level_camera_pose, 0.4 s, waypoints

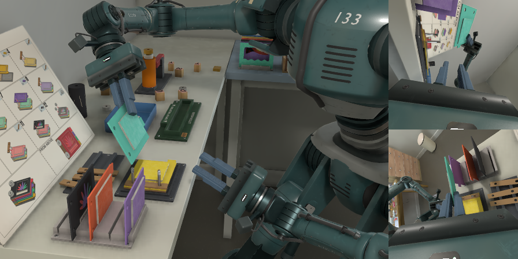R -123 336 817, 31 71 -63, -85 50 14, 7. L 25 451 815, -85 -40 36, 42 -91 -2, 23. Base. Camera 517, 1 42 91, 100 -2 0
R469584454531571437415550514007 L506613454415460536542409498023 B500500500

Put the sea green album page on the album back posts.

R481585464549557434431572511007 L505605453423446535556417495023
